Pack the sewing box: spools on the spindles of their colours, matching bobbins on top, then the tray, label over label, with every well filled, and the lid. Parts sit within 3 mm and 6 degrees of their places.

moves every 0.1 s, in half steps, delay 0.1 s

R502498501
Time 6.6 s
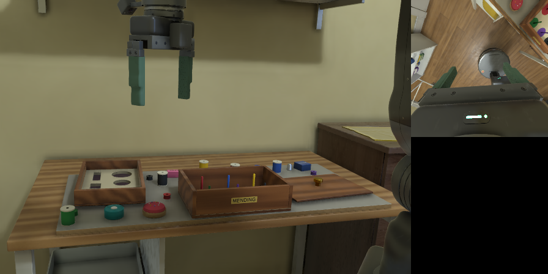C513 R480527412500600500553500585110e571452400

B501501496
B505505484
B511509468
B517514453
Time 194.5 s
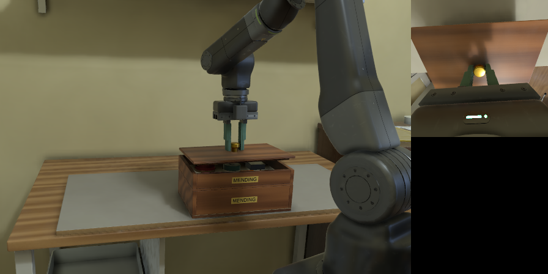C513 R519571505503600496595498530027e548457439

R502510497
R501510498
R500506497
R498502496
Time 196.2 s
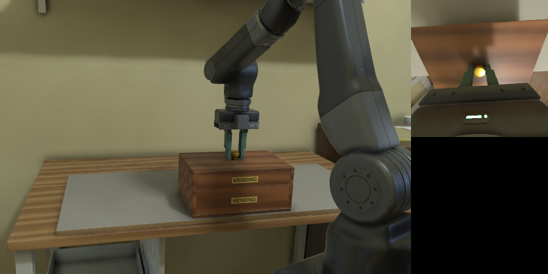C513 R519577505500600500595500530027e547457440

R501500498500500500500
hold
hold
hold
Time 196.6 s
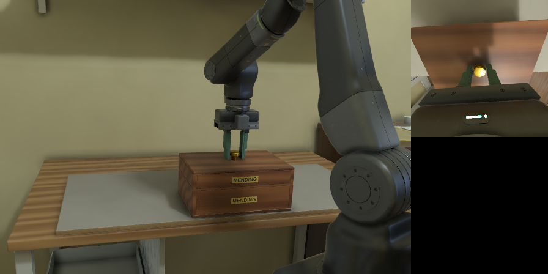C513 R519577505500600500595500530044e547457440

R501486498500500500540
R501466498500500500540
R501442496500500500540
R504420488500500500525
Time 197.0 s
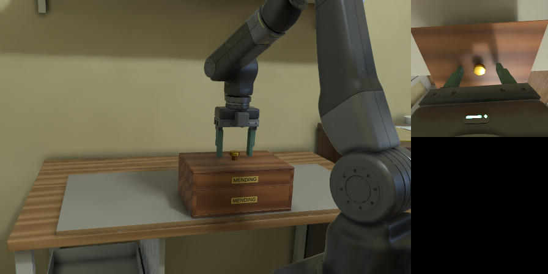C513 R519574505500600500595500530085e548457439

R508408473
R512406454
R517416438
R522430429
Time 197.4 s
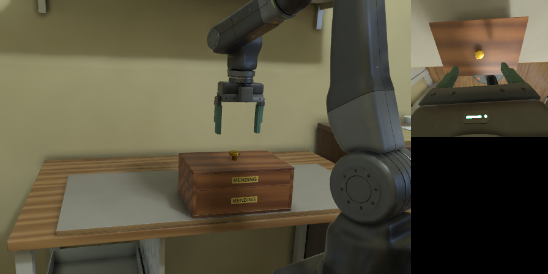C513 R520556500500600500595500530110e557452427

R520452435
R513472452
R508488473
R503496490
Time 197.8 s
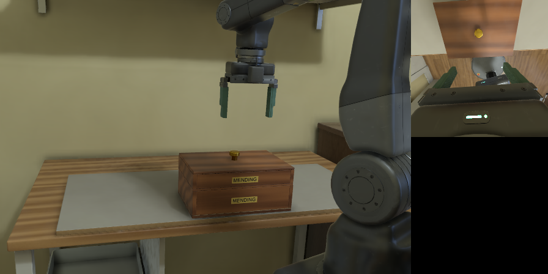C513 R524545487500600501595500530110e567449413

hold
R500500500
hold
hold
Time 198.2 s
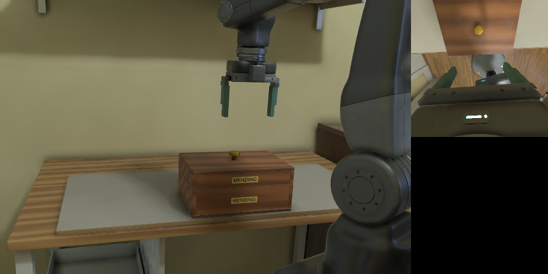C513 R524544485500600500595500530110e568449412

hold
R500500500
hold
hold
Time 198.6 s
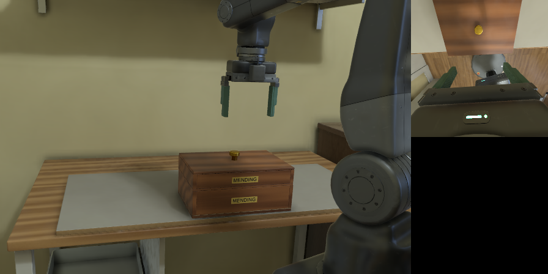C513 R524544485500600500595500530110e568449412

hold
hold
hold
hold
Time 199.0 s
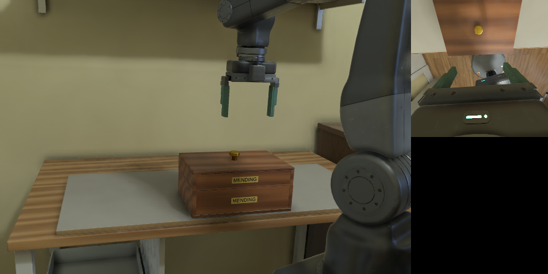C513 R524544485500600500595500530110e568449412

done
